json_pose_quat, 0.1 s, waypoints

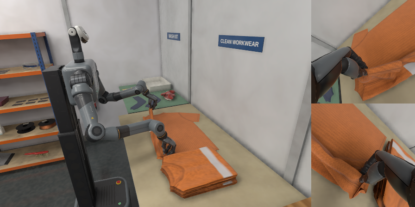R 516 -318 23, -22 -2 -98, 97 5 -22, 0, tips 10 31 125, 23 41 121, 6 48 125, -13 48 121. L 523 160 139, -14 -1 -99, -99 -5 14, 0, tips 15 -39 124, 24 -52 125, 6 -52 125, -13 -48 121. Base. Camera 270 -1311 791, 18 91 -38, 97 -21 -6
{"right": {"position": [0.516, -0.318, 0.023], "rotation": [0.075, -0.684, -0.721, 0.082], "gripper": 0.000, "thumb": [0.010, 0.031, 0.125], "index": [0.023, 0.041, 0.121], "middle": [0.006, 0.048, 0.125], "ring": [-0.013, 0.048, 0.121]}, "left": {"position": [0.523, 0.160, 0.139], "rotation": [0.053, 0.724, -0.686, -0.046], "gripper": 0.000, "thumb": [0.015, -0.039, 0.124], "index": [0.024, -0.052, 0.125], "middle": [0.006, -0.052, 0.125], "ring": [-0.013, -0.048, 0.121]}, "base": [0.000, 0.000, 0.000]}

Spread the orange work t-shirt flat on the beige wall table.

{"right": {"position": [0.527, -0.318, 0.028], "rotation": [0.067, -0.682, -0.724, 0.074], "thumb": [0.023, 0.078, 0.101], "index": [0.022, 0.025, 0.111], "middle": [0.006, 0.035, 0.118], "ring": [-0.012, 0.048, 0.121]}, "left": {"position": [0.525, 0.160, 0.137], "rotation": [0.054, 0.724, -0.686, -0.047], "thumb": [0.023, -0.081, 0.101], "index": [0.022, -0.028, 0.113], "middle": [0.006, -0.039, 0.118], "ring": [-0.012, -0.048, 0.121]}}
